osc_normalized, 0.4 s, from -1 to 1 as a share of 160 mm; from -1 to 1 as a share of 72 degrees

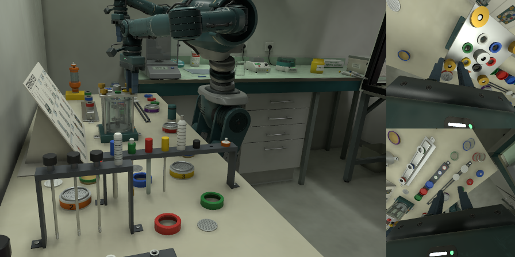R 359 -418 329, 0 0 -100, -53 -85 0, 34. L 391 146 196, 0 0 -100, 27 -96 0, 34. Base. Camera 569 1323 449, -32 -89 -32, -95 32 5

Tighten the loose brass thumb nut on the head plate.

[0.000, 0.000, 0.000, 0.000, 0.000, 0.000, 0.38, 0.003, 0.003, -0.001, 0.001, 0.003, 0.626, 0.39, 0.000, 0.000, 0.000]
